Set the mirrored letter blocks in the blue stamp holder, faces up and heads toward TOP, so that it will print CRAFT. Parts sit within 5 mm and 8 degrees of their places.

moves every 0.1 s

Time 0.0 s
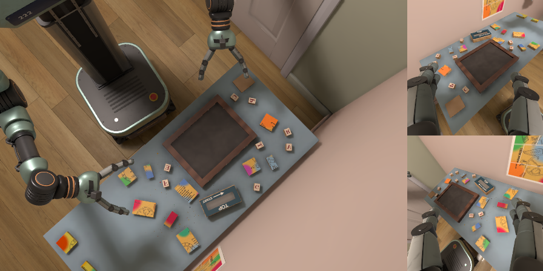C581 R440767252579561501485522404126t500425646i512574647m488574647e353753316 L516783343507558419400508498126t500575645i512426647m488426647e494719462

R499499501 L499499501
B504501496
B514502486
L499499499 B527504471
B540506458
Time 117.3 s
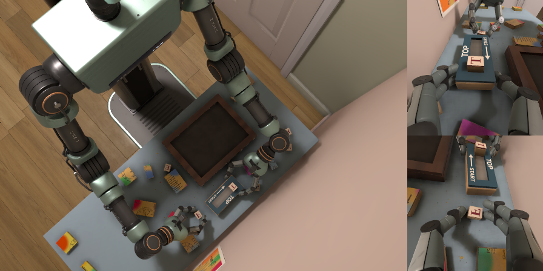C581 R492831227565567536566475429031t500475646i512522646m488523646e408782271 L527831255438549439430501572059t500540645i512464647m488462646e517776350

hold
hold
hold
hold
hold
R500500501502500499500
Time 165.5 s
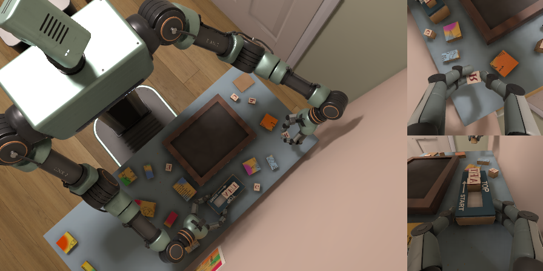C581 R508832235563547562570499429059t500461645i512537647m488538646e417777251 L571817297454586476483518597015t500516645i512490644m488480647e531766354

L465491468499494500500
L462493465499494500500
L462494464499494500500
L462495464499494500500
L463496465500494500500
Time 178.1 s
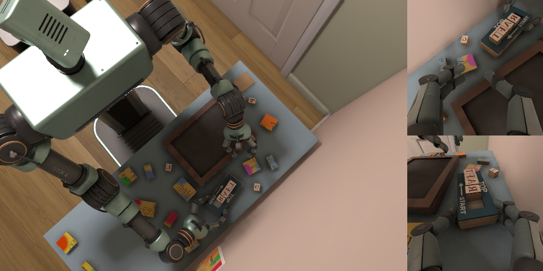C581 R508832235563547562571499429060t500463644i512538647m488542647e417777251 L532815282522581445402519489036t500527645i512474647m488474646e481787381

L507499521499480499500
L507500521500480499500
L506500521500480500500
L506500521500480500500
L506500521500481499500
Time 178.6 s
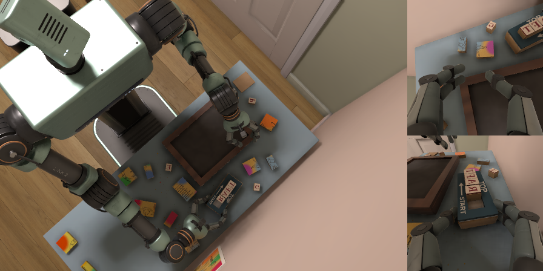C581 R508832235563547562570499429060t500463644i512538647m488542647e417777251 L537816294540580456413519455036t500527645i512474647m488474646e476785387

L506500521500481499500
L505500521500480499500
L505500521500480499500
L504501522500480500500
L504500521500481500500
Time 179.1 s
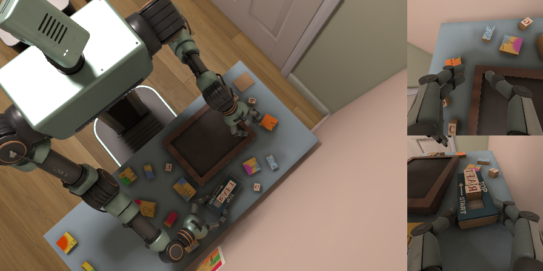C581 R508832235563547562571499429060t500463644i512538647m488542647e418777251 L541816305554580473434520427036t500527645i512474647m488474646e470785389

L504500522500480499500
L504501522500480499500
L503502522500481500500
L503501522500480500500
L502501522500480499500
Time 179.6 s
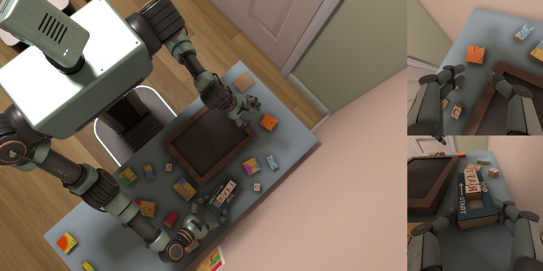C581 R508832235563547562570499429060t500463644i512538647m488542647e417777251 L543817318560579493465519409036t500527645i512474647m488474646e467785388

L501502521500481499500
L500502522501481499500
L499502522501481500500
L498503522500480500500
L496503521500480499500
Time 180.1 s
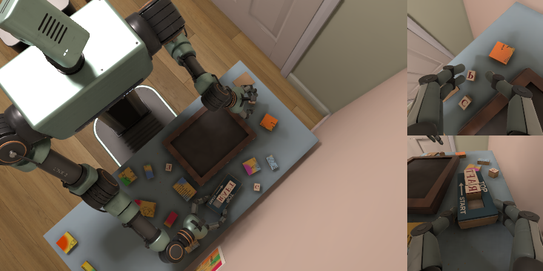C581 R508832235563547562570499429060t500463644i512538647m488542647e417777251 L543819330560579515499520402036t500527645i512474647m488474646e466785387

L494503520501480499500
L489504518501480500500
L486505515500481500500
L482505510500480500500
L480505505501481500500
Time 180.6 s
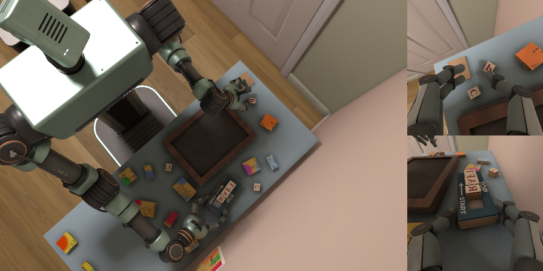C581 R508832235563547562570499429060t500463644i512538647m488542647e417777251 L536822338550579536534520408036t500527645i512474647m488474646e461787381

L481504500501481499500
L484503497500481499500
L489501496500484500500
L493501497500488500500
L497500499500494500500
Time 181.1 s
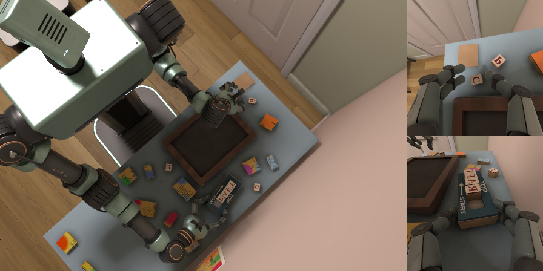C581 R508832235563547562570499429060t500463644i512538647m488542647e418777251 L530823337539578549558520421036t500527645i512474647m488474646e455789368

L498499500500498500500
L499499500
hold
L500501500
L500507500
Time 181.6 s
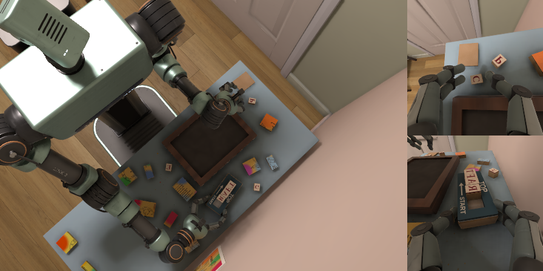C581 R508832235563547562570499429060t500463644i512538647m488542647e417777251 L530824337539578549559520422036t500527645i512474647m488474646e456789368

L499513500
L499516501
L499515500t500496500i500504500m500504500
L499512500t500489500i500511500m500511500
L499508500t500497500i500503500m500502500
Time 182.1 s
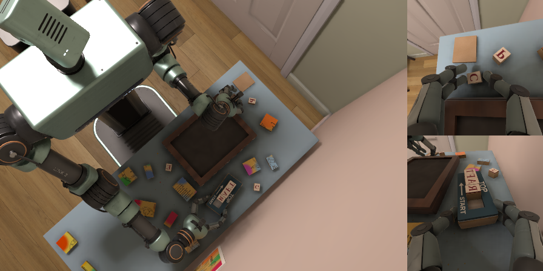C581 R508832235563547562570499429060t500463644i512538647m488542647e417777251 L530831337539578549559520422024t500521645i512479647m488480647e455789368

L499503501t500498500i500502500m500502500
Lt500499500i500501500m500501500
Lt500494499i500505499m500505499
Lt500490497i500508498m500508498
Lt500489496i500508497m500509497
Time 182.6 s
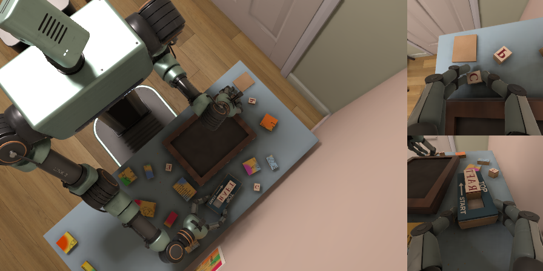C581 R508832235563547562570499429060t500463644i512538647m488542647e417777251 L529832337539578549559520422018t500518645i512485646m488480647e455789369

Lt500491497
L500496500i500504499m500511497
L500491500
L500484500
L499479500i500501500m500512496
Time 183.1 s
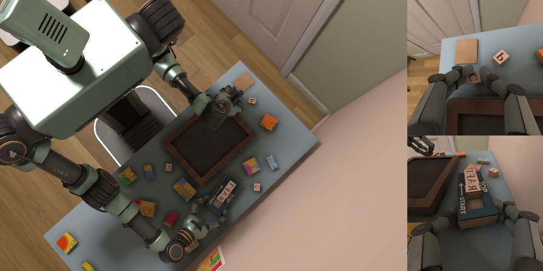C581 R508832235563547562571499429060t500463644i512538647m488542647e418777251 L530827337539578549559520422015t500517644i512490644m488480647e455789368

L499477500
L499480500
L499488500
hold
hold
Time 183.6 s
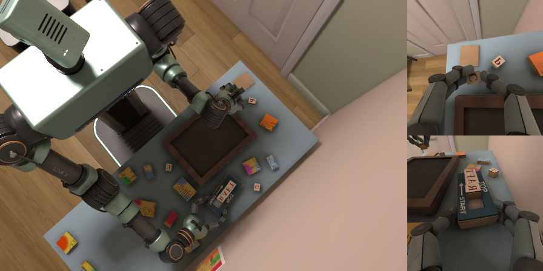C581 R508832235563547562570499429060t500463644i512538647m488542647e417777251 L529821337539578549559520422015t500517645i512490644m488480647e455789367

hold
L504498502501505500500
L509496504501510500500
L515494504500515500500
L519493502500518500500
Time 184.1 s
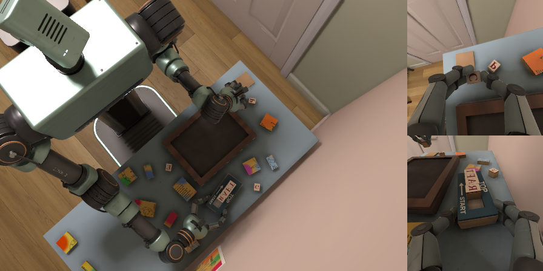C581 R508832235563547562570499429060t500463644i512538647m488542647e417777251 L534819338546578543545521413015t500517645i512490644m488480647e458789372

L521492496500519500500
L520491489500520500500
L516491482500520500500
L511492478500519500500
L507493476500519500500
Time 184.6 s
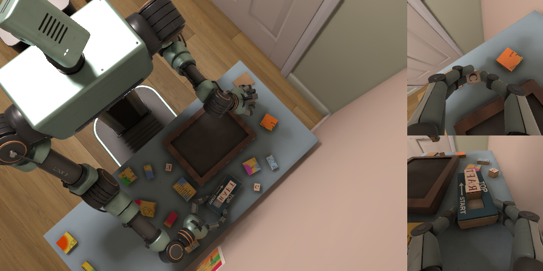C581 R508832235563547562570499429060t500463644i512538647m488542647e417777251 L544815329558578524512522403015t500517645i512490644m488480647e465788378

L503494474500520500500
L501495474500520500500
L499495474500520500500
L498496474500520500500
L497497473500520500500
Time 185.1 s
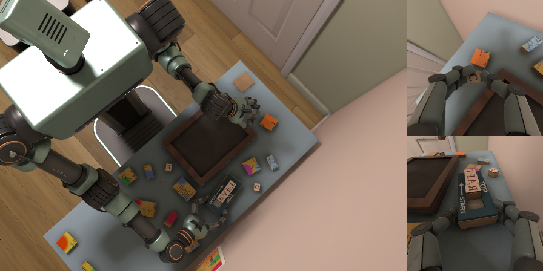C581 R508832235563547562570499429060t500463644i512538647m488542647e417777251 L544813314563578502475522406015t500517645i512490644m488480647e460789373

L496497474500520500500
L495498475500519500500
L494498475500519499500
L494498474500520499500
L493499474500520500500
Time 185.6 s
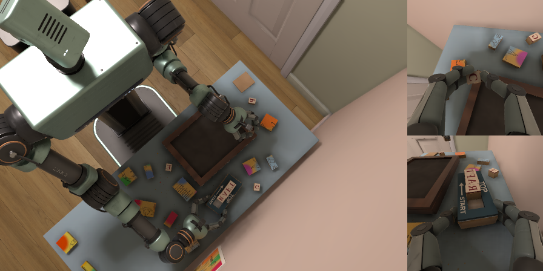C581 R508832235563547562570499429060t500463644i512538647m488542647e417777251 L541812300560578480444523421015t500517645i512490644m488480647e456789370

L493499474500520500500
L493499475500519500500
L492499475500519500500
L491499475500520500500m500513496
L491500475500520500500
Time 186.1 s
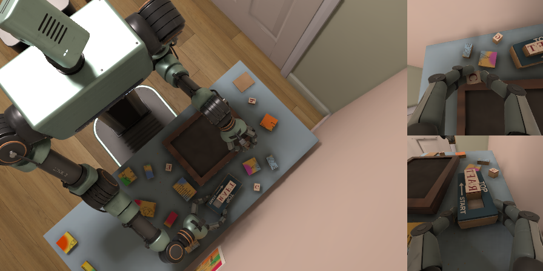C581 R508832235563547562570499429060t500463644i512538647m488542647e417777251 L536812286549578461419524446015t500517645i512490644m488480647e457790366

L491500475500520500500
L491500476500520500500
L490500475500520500500
L489501476500520500500
L489501476500520500500
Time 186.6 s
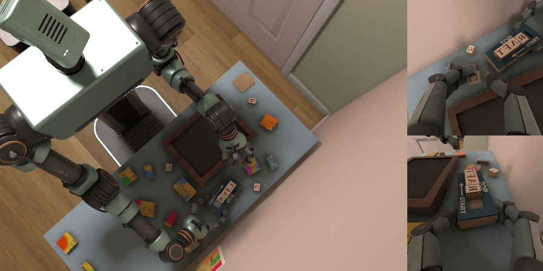C581 R508832235563547562570499429060t500463644i512538647m488542647e417777251 L531813272532578446405524478015t500517645i512490644m488480647e462791362

L489502476500519500500
L489502476499519500500
L488501476499520500500
L488502477500520500500
L487502476500520500500
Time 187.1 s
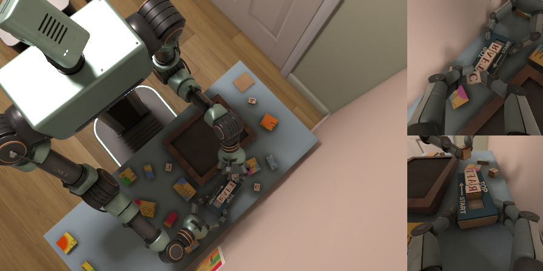C581 R508832235563547562570499429060t500463644i512538647m488542647e417777251 L524814259511578438404524513015t500517645i512490644m488480647e468792354

L487502476500519500500
L486502476500520500500
L486503477500520499500
L486503477500520499500
L485504478500520500500
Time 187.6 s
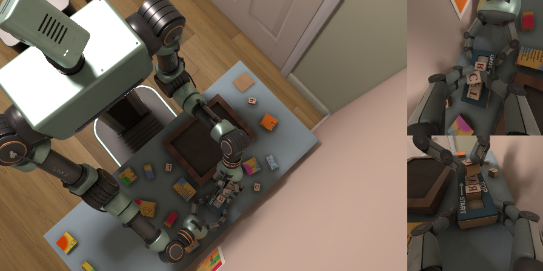C581 R508832235563547562570499429060t500463644i512538647m488542647e417777251 L516816246489578438415525547015t500517645i512490644m488480647e472791342

L485504479499519500500
L487503481499519500500
L489502485500519500500
L492502489500516500500
L495501493500511500500
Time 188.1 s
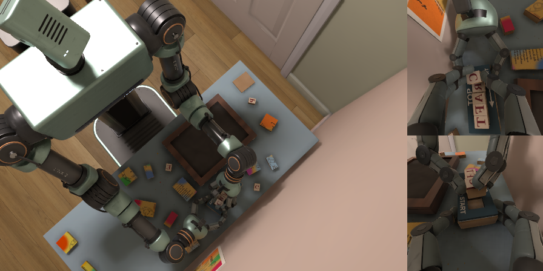C581 R508832235563547562570499429060t500463644i512538647m488542647e417777251 L510818238470578445435525571015t500517645i512490644m488480647e478788332

L497500497500506500500
hold
hold
L499499501500500500500
hold
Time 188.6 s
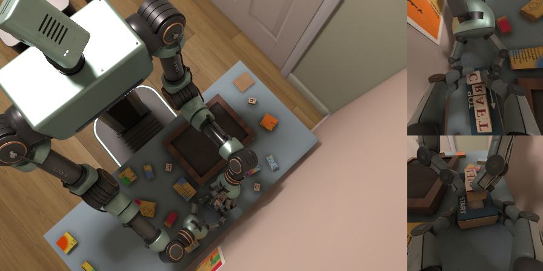C581 R508832235563547562570499429060t500463644i512538647m488542647e417777251 L509818238468578446437525574015t500517645i512490644m488480647e479788330

L500500501500502500500
L500501501501503501500
L500504501
L500507501
L499508501
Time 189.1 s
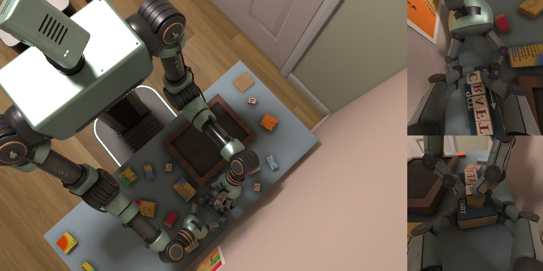C581 R508832235563547562570499429060t500463644i512538647m488542647e417777251 L510821238466578447439524575015t500517645i512490644m488480647e480788330

L499506501
L500504500
L500501500
hold
hold
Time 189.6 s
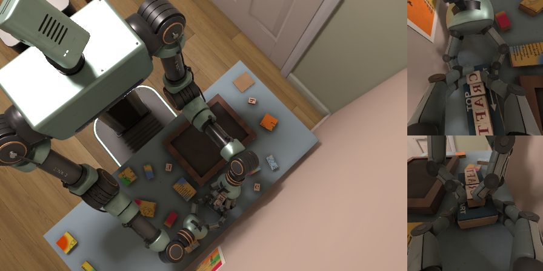C581 R508832235563547562570499429060t500463644i512538647m488542647e417777251 L510822238466578447439524575015t500517645i512490644m488480647e480788330

hold
L499499501499501500500t500493498m500514495
L498500501
L499501500
L499501500
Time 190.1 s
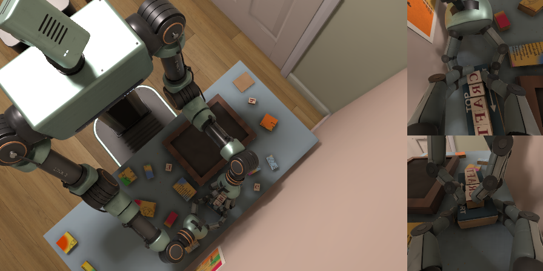C581 R508832235563547562570499429060t500463644i512538647m488542647e417777251 L509823238465577447440525576015t500518645i512490644m488481646e480788330

L500501500
hold
L500500501
hold
hold
Lt500494498m500510497
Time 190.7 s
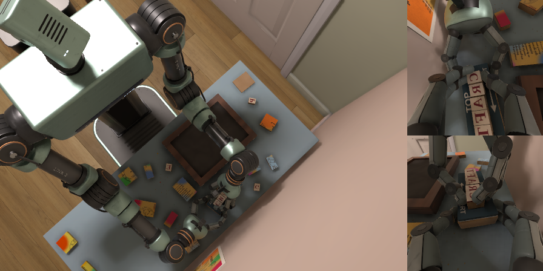C581 R508832235563547562570499429060t500463644i512538647m488542647e417777251 L509823238465577447440525576015t500518645i512490644m488481646e480788331

Lt500498499m500503499
Lt500501500i500499500m500499500
Lt500502500i500498500m500498500
Lt500503500i500496500m500497500
Lt500504500i500495500m500496500
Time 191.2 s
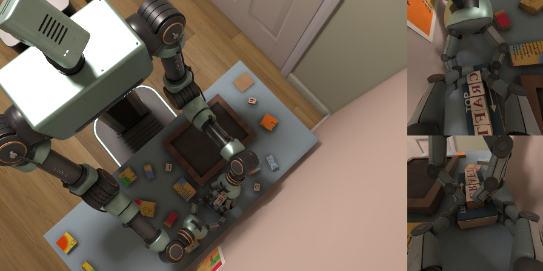C581 R508832235563547562570499429060t500463644i512538647m488542647e417777251 L509823238465577447440525576019t500520645i512489644m488478647e480788331

Lt500505500i500490502m500495500
Lt500504500i500490502m500498500
Li500492502
Li500495501m500501500
Lt500501500
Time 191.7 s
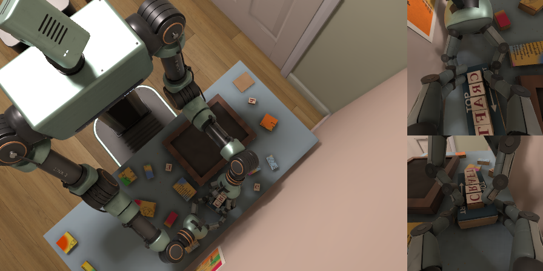C581 R508832235563547562571499429060t500463644i512538647m488542647e417777251 L509823238465577447440525576031t500525645i512478646m488475647e480788331

L499499500
L499498500
L499495500
L500492501
L500487501
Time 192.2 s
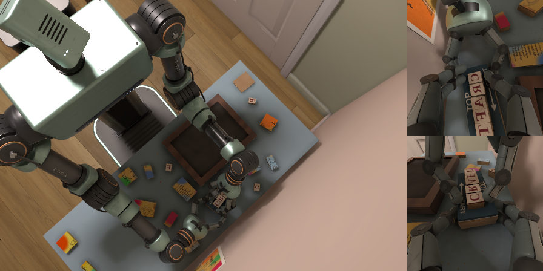C581 R508832235563547562570499429060t500463644i512538647m488542647e417777251 L509822238465577447440525576032t500525645i512476646m488475647e480788330

L500483500
L499479500
L499480500
L499487501
hold
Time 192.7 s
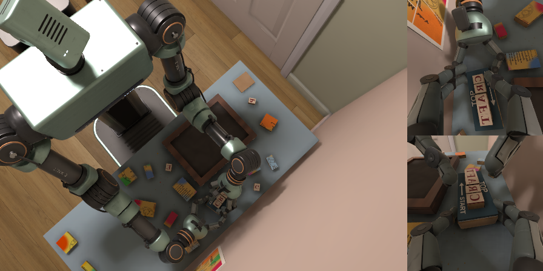C581 R508832235563547562570499429060t500463644i512538647m488542647e417777251 L509813238465577447440525576032t500525645i512476646m488475647e481787329

hold
hold
R498500500500501500500 L500495501
R497499500500503500500 L501489504
R495500499501505501500 L503485511
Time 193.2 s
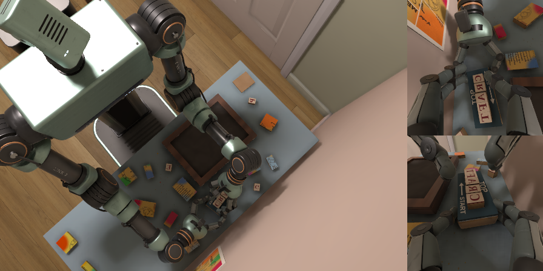C581 R508831235564547561569499428060t500463644i512538647m488542647e416778253 L510811238465577447440525576032t500525645i512476646m488475647e481787329

R493500498501506501500 L504484518
R491500496500508501500 L507484528
R490500496500509500500 L510483537
R491500496500509500500 L513484544
R491500497500509501500 L514486548500500501500
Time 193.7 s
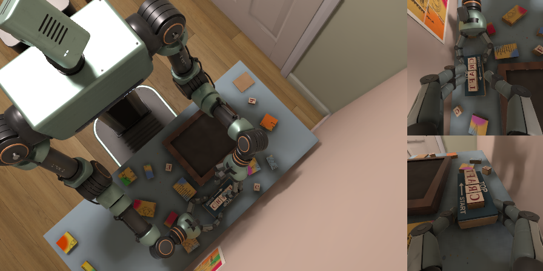C581 R504832233572547552559499419060t500463644i512538647m488542647e409783259 L515803254466577447439525576032t500525645i512476646m488475647e490789343

R492500496500509501500 L514487548
R492500497501508500500 L513489545
R493500497501506500500i500480498m500476496 L509492533
R494499498500504500500 L506495522
R496499498 L502497510
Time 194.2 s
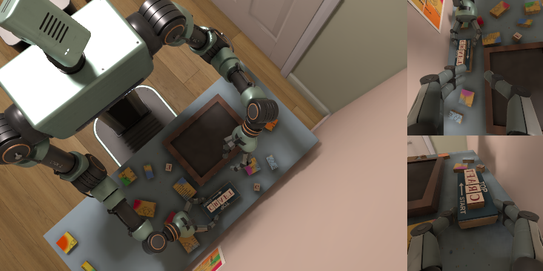C581 R502831232577547544550499413060t500463644i512538647m488542647e404787264 L521798274465577447439524576032t500525645i512476646m488475647e506783370

hold
R499500499501501501500 L499499500
hold
hold
R499499500500500500500
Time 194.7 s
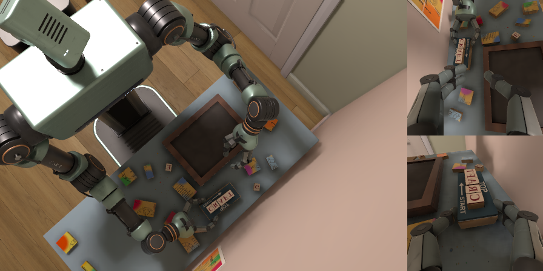C581 R501831232577547543549500413060t500463644i512538647m488541647e404787264 L521798275465577447439524576032t500525645i512476646m488475647e507782371

hold
hold
hold
R499499500500500500500
hold
